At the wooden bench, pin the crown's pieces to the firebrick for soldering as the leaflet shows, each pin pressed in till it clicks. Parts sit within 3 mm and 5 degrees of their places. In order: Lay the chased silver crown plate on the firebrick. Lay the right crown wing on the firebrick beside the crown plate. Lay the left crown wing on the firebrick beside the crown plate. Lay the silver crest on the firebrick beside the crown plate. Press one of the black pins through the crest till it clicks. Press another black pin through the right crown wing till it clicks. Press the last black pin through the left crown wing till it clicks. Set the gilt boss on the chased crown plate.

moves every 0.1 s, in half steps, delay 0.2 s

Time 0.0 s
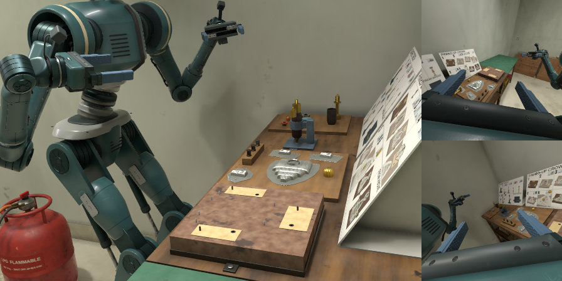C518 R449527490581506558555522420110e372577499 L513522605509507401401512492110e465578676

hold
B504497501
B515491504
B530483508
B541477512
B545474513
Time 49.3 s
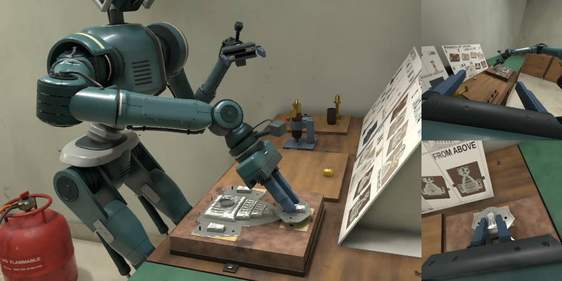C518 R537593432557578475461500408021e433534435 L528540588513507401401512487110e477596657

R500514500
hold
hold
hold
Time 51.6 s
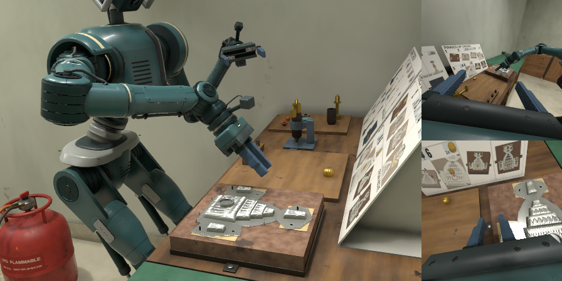C518 R528588471564574478468500405030e436534436 L528540588513506401401512487110e477596657

R474500612499494496500
R472500612499492496500e583514541
R474498610498494494500
R475500607498494494500
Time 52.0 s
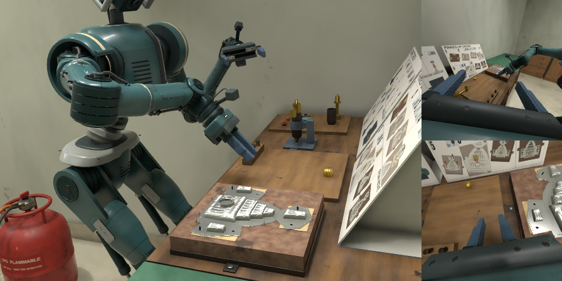C518 R522587494567572481472500404030e449537440 L528540588513507401401512487110e477596657

R476502605501494496500
R481506593499494498500
R489510582499494498500e566514570
R498514557499496498500e549496554
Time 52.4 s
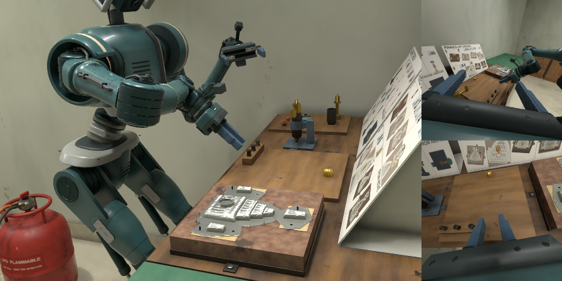C518 R517587516570569483476500403030e467542452 L528540588513507401401512487110e478596657

R508518527e527486530
R510516507e509492510
Re502494499
hold
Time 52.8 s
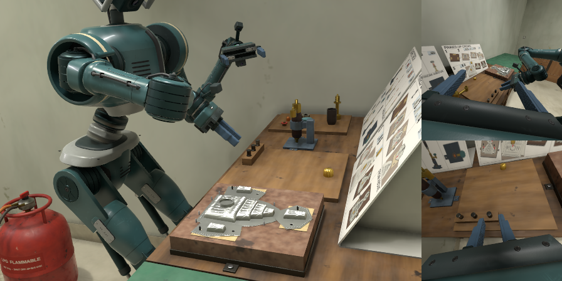C518 R516590529571568485479500402030e477542463 L528540588513507401401512487110e477596657

hold
hold
hold
R510508499
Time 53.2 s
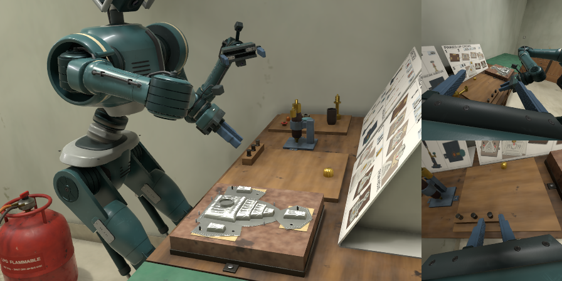C518 R517591529571568485479500402030e478542463 L528540588513507401401512487110e477596657

R521516500
R527522500
R529524500499500498500
R525524499
R518518499
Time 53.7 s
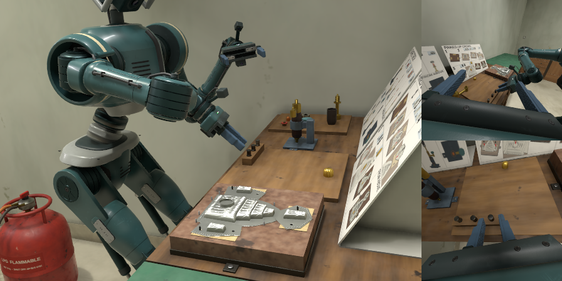C518 R521594529571568485479500402030e478543464 L528540588513507401401512487110e477596657

R510510499
R506506500
hold
hold
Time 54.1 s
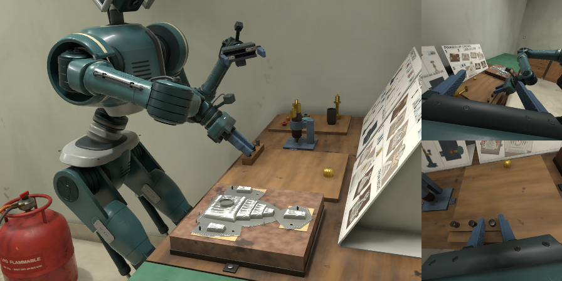C518 R525598529572568484479500402030e478545464 L528540588513507401401512487110e477596657

hold
R499500498500500500470
hold
R500500500
hold
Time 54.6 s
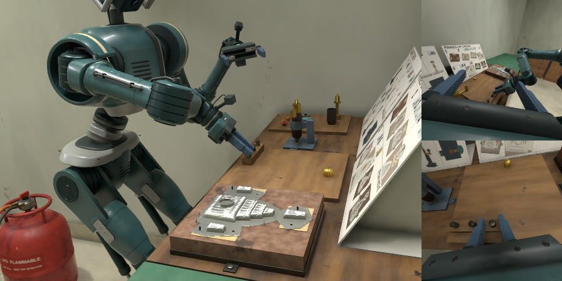C518 R525598529572568485479500402025e478545464 L528540588513507401401512487110e477596657

hold
hold
R500490500
R500472500
R500450492
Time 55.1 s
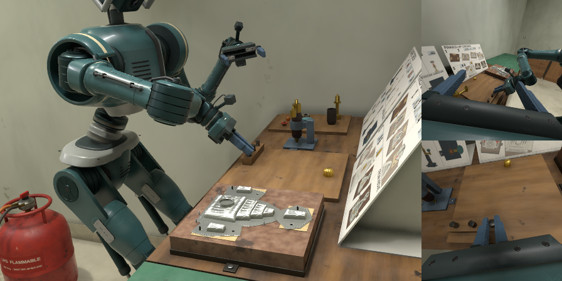C518 R525598529572568485479500402013e478545464 L528540588513507401401512487110e477596657

R499434475e486450475
R499436448e466446454
R499452417 Le501502498
R495472397
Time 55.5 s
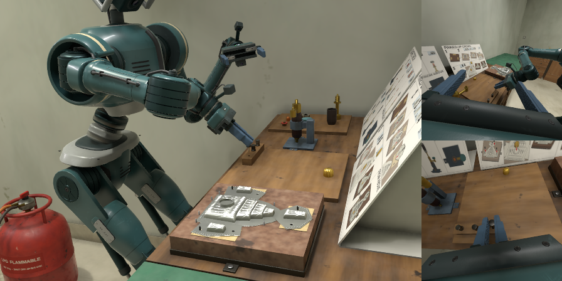C518 R525589527572568485479500402013e477539462 L528540588513506401401512487110e477596657

R494486387
R494498385
R496500385
R496498387e386492452
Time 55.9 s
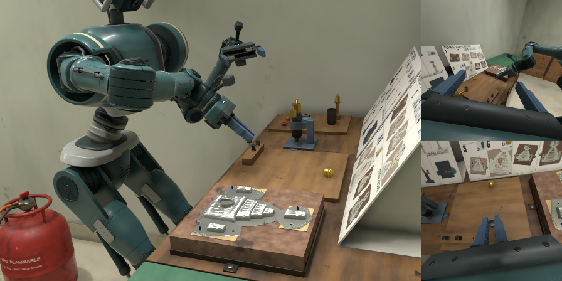C518 R524582507572568485479500402013e459532446 L528540588513506401401512487110e478596656

R496498387e391488469
R496498385
R494500387
R494500385
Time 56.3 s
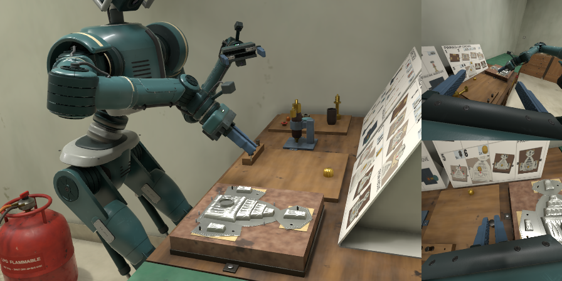C518 R523581483572568485479500402013e435531435 L528540588513506401401512487110e477596656

R494498387
R497498388
R497498388
R496502395
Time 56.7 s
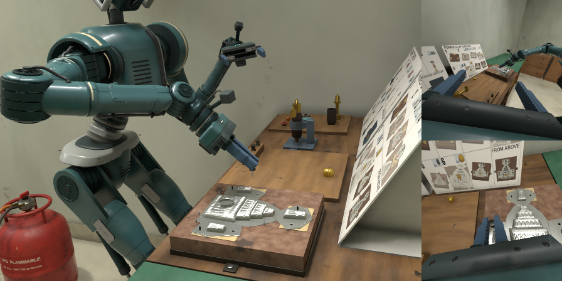C518 R521581459572568485479500402013e416531434 L528540588513506401401512487110e477596656

R499504402
R506508419
R511514436e510494499 Le501500502
R515518458
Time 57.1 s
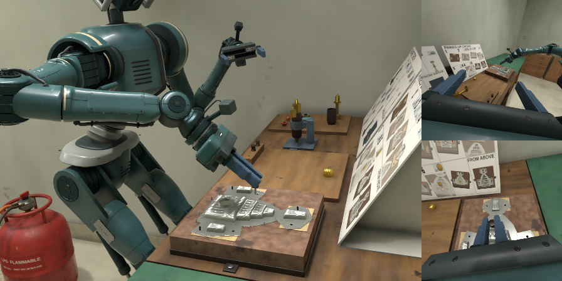C518 R521581437572567485479500402013e408531434 L528540588513506401401512487110e477596656

R517516478
R513514494
hold
hold
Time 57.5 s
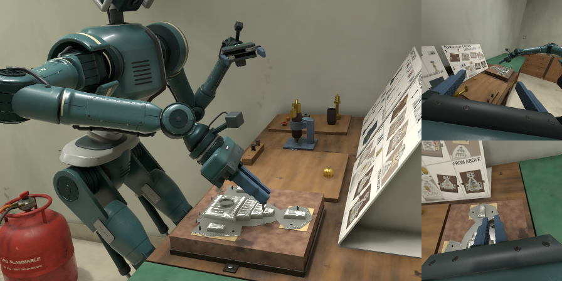C518 R524584427572567485479500402013e411530434 L528540588513507401401512487110e477596656

R500500500501500502500
R500500500
hold
hold
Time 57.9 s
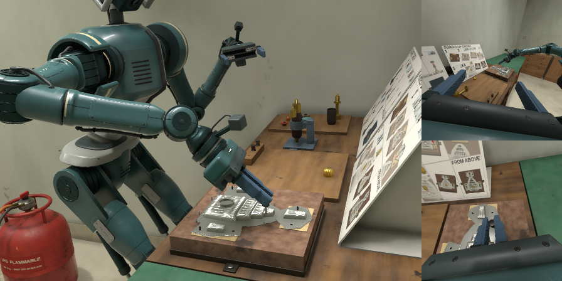C518 R524585427572568484479500402013e412531434 L528540588513507401401512487110e477596656

hold
R510502499
R530504495499500498500
R545508491
R551512489
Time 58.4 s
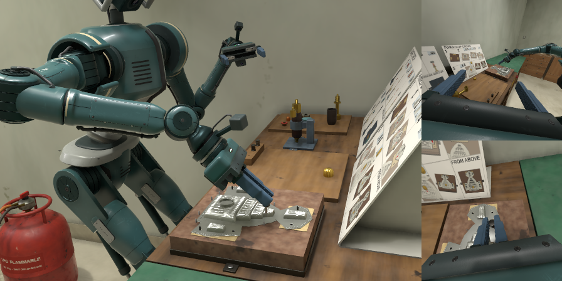C518 R525585427572568484479500402013e413530434 L528540588513507401401512487110e477596656

R541514492
R526514495
R512514497
R504514499
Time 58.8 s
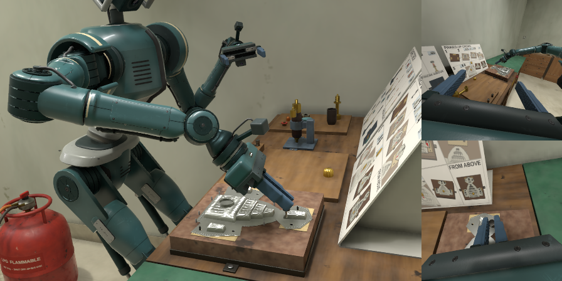C518 R535588425572567484479500402013e422531434 L528540588513507401401512487110e477596656

R500514500
R500512500
R500512500
R500512500
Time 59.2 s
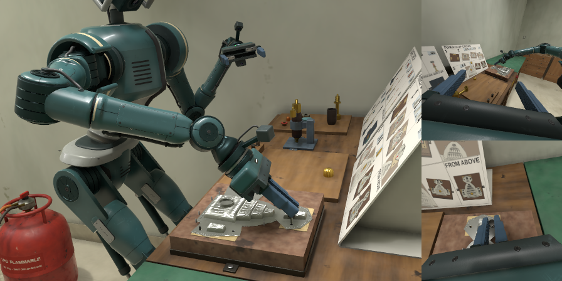C518 R536591425572567484479500402013e425532434 L528540588513507401401512487110e477596656

R499512502502500499500
R498508501
hold
hold
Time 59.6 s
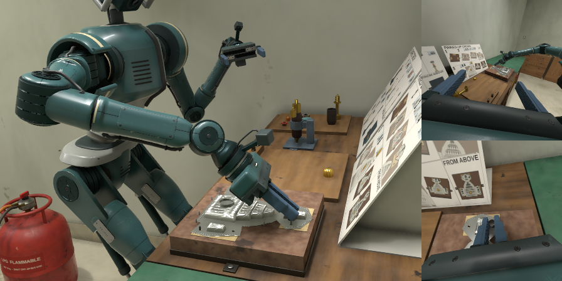C518 R536592424573567484478500402013e425533434 L528540588513506401401512487110e477596656

R499516502
R499526502
R499532502
R499532502
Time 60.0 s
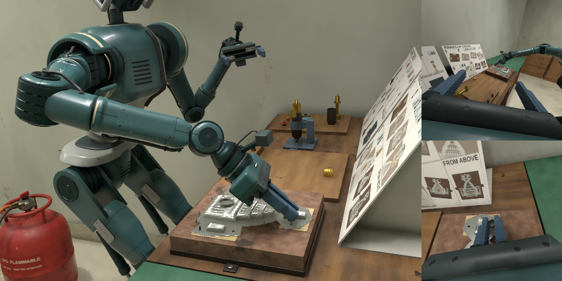C518 R536593424573567484478501402013e425533434 L528540588513506401401512487110e477596656

R498532501501500504500
hold
R496516501
R498508501
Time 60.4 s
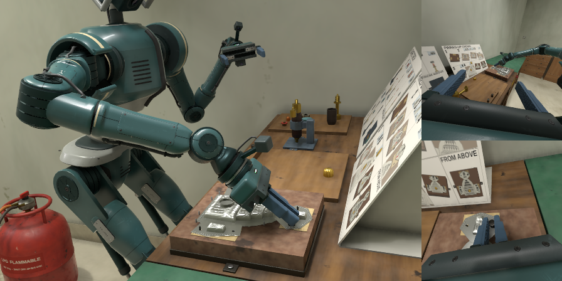C518 R536595424574565484478500402013e425534434 L528540588513506401402512487110e477596656

R499504502
R499502502
hold
hold
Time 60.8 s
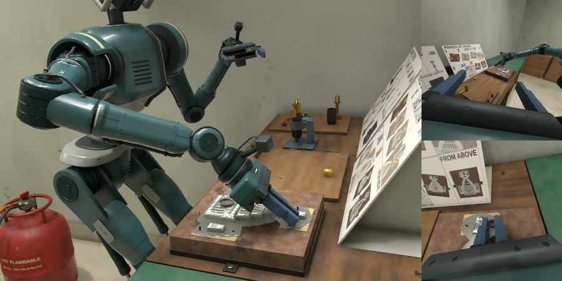C518 R536595424573566484479500402013e425534434 L528540588513506401401512487110e477596656

hold
R499500502501500502510
R499502502501500502506
R500500500500500500500
hold
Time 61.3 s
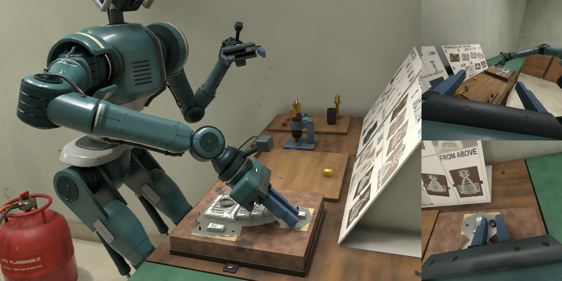C518 R536595425572567484478500402022e425534434 L528540588513507401401512487110e477596656

R499490498
R499474498
R498462515
R494458543
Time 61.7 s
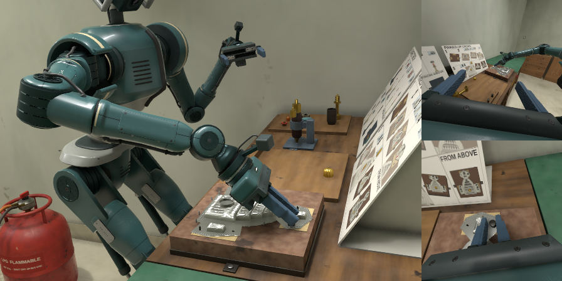C518 R536594425573567484478500402019e425534434 L528540588513507401401512487110e477596656

R490466572501500502500
R486480594
R483492607501500502500e508496498
R482500609501498504500
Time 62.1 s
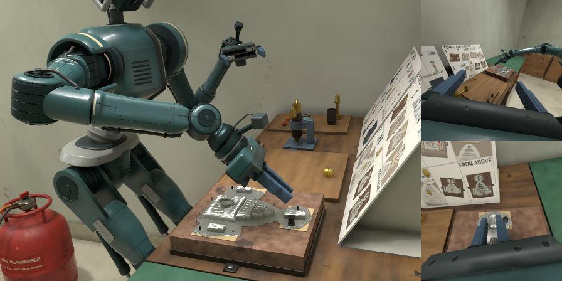C518 R534586435572567484478500402019e423532434 L528540588513507401401512487110e477596656

R484502609
R482504609
R482502609501500502500
R482502609e552500508
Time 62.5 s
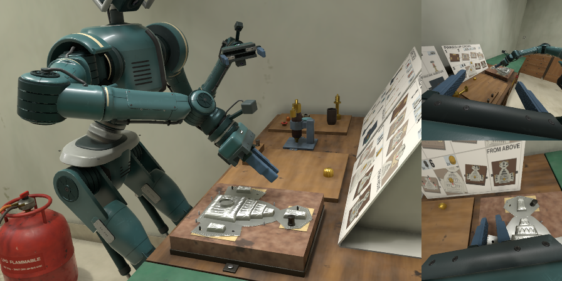C518 R531586458571569485479500402019e425532434 L528540588513506401401512487110e477596656

R482502609501498504500
R482502609
R482502609
R484502609501500502500
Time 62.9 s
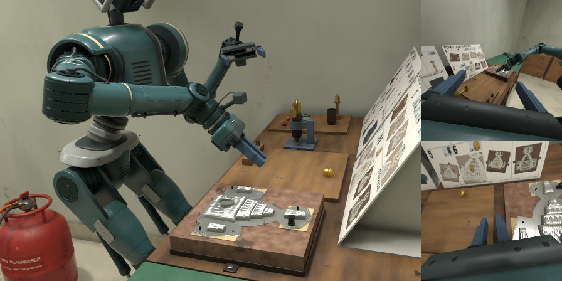C518 R527586481570570486480500402019e436533436 L528540588513507401401512487110e478597657

R482502609501500504500e594510545
R482500609e597508555
R482502609501498502500e596512564
R482502609501498502500e595514576
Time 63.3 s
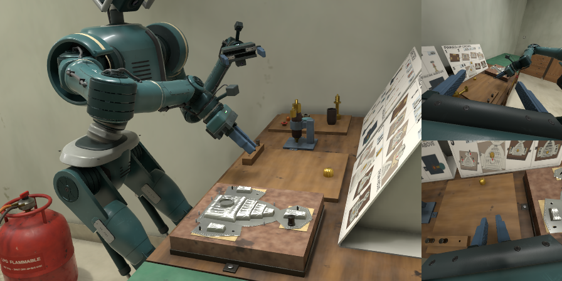C518 R524587504569571486480501402019e453536442 L528540588513507401401512487110e478596657

R483502607
R485504600499500504500
R491508590
R498512578
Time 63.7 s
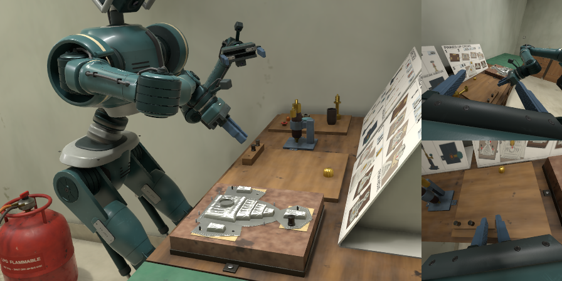C518 R520587527568572487480500402019e473539457 L528540588513507401401512487110e478597657

R505516553
R510518526
R510516505
hold
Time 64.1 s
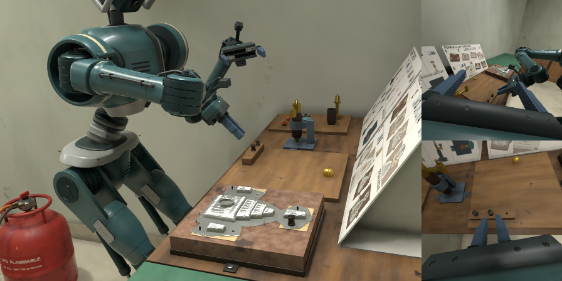C518 R520590541567573486480500402019e484543473 L528540588513507401401512487110e478597657

hold
hold
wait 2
R510508499500498500510
R522516498
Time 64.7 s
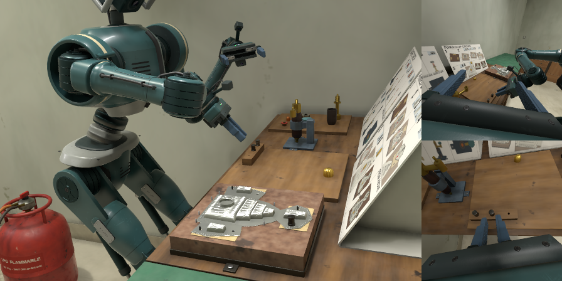C518 R521591541567573486480500402019e484544474 L528540588513507401401512487110e478597657

R529522494
R529524494e497502497
R526524495e498504499
R520518496502500499500e498504499
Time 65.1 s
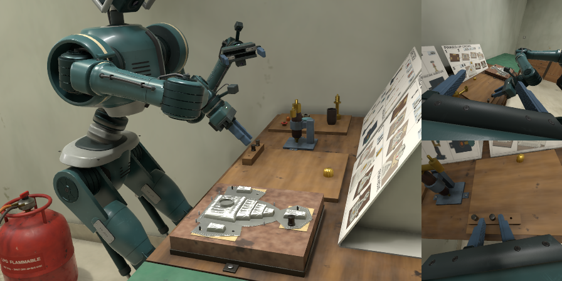C518 R526595540567573487481500402029e484545473 L528540588513506401401512487110e478597657

R512512499
R506504498
hold
hold
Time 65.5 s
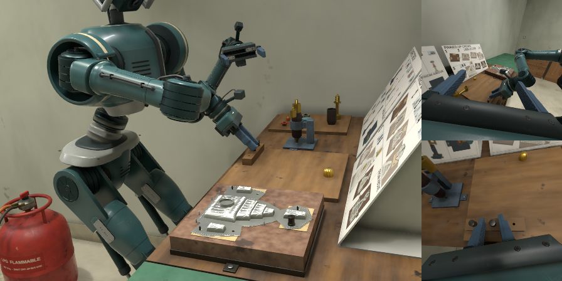C518 R529598539567573487481501402029e483546473 L528540588513507401401512487110e477596656

hold
R500500500500500500472
hold
hold
hold
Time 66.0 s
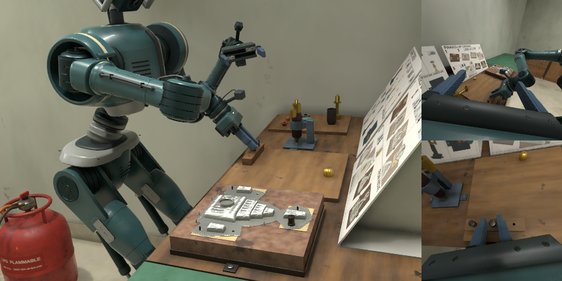C518 R529598539567573487481501402018e483546473 L528540588513507401401512487110e477596656

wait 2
R500492500
R500474500
R498454494
R494436481
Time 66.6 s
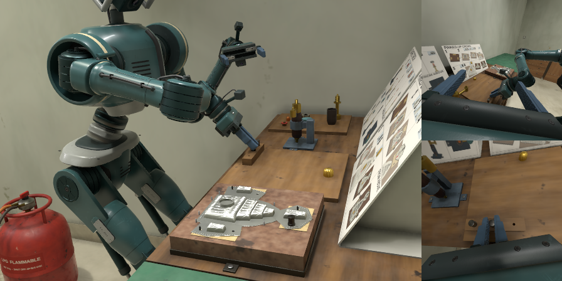C518 R529598539567573488481501402013e483546473 L528540588513507401401512487110e477596656

R487438456
R479450427
R471470406e433472413
R468486399e418476411
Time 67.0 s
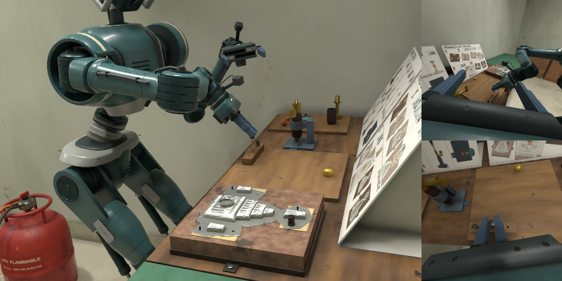C518 R528586535567573488481501402013e481540468 L528540588513506401401512487110e477596656

R467494395e405482415
R467498393e392488421
R467500393e379494427
R467500395e371490437
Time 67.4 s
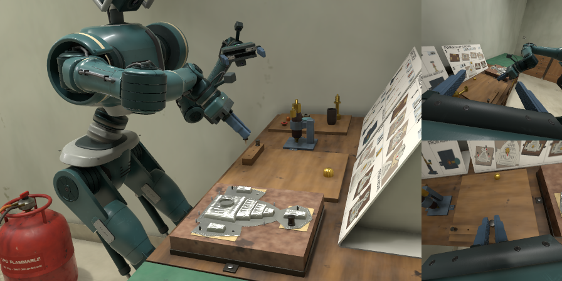C518 R521582515567573488481501402013e464535449 L528540588513506401401512487110e477596656

R467500395
R468500397
R467500395
R467500395
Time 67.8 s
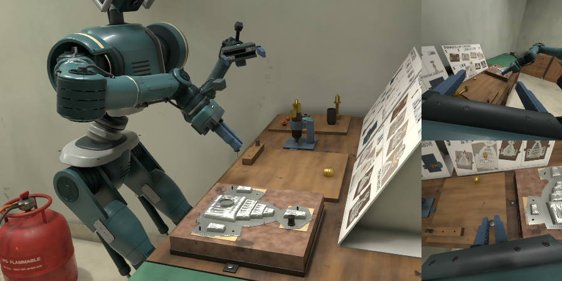C518 R514582492567573488481501402013e438533436 L528540588513506401401512487110e477596656

R467498395
R467498395
R467500395
R467500395
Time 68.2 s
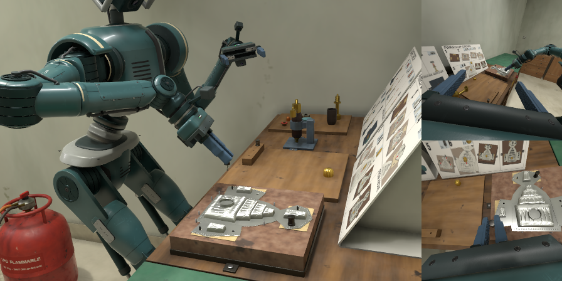C518 R507582471567573488481501402013e410533434 L528540588513506401401512487110e478596656

R467500395
R468500397
R472502404
R476502411
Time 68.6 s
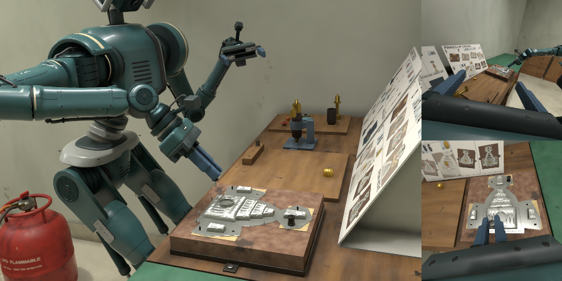C518 R500581448567573487481501402013e391532438 L528540588513506401401512487110e478596656

R486506425
R495514439
R505520461500502500500
R511518482
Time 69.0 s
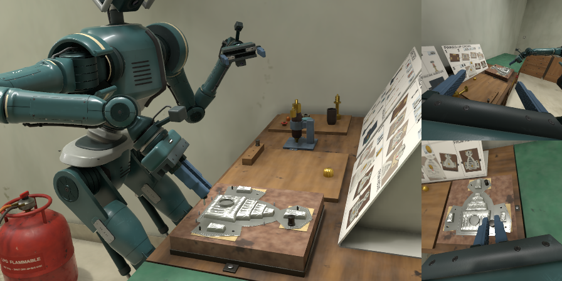C518 R495582430567573487481501402013e384532441 L528540588513506401401512487110e478596656

R513512494
hold
hold
hold
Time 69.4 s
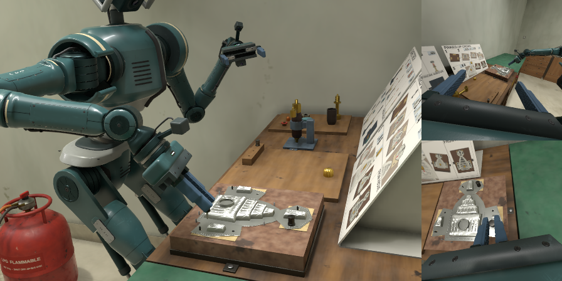C518 R497585425567573487480501402013e386532440 L528540588513507401401512487110e478596656

R500500500500498500500
hold
hold
hold
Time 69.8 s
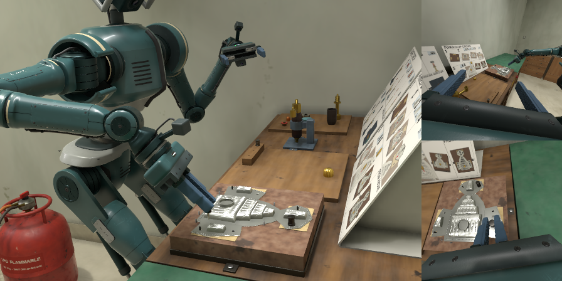C518 R497585424567573487481501402013e387532440 L528540588513507401401512487110e478596656

R510502499
R529504494
R543508490
R549512490
R541516492501502498500
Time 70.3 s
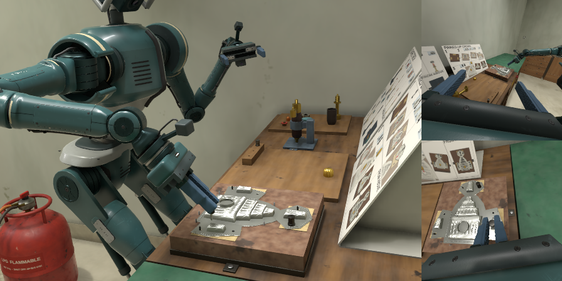C518 R500586424567573487481501402013e389532439 L528540588513507401401512487110e478596656

R526514495
R510514497
R504512499
R502514499
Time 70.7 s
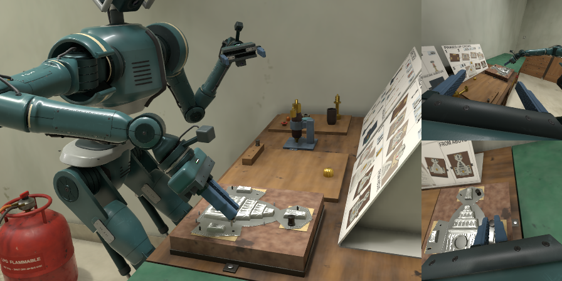C518 R508589422568572487480502402013e398533436 L528540588513507401401512487110e478596656

R500512500
R498512501
R498512501
R498514501
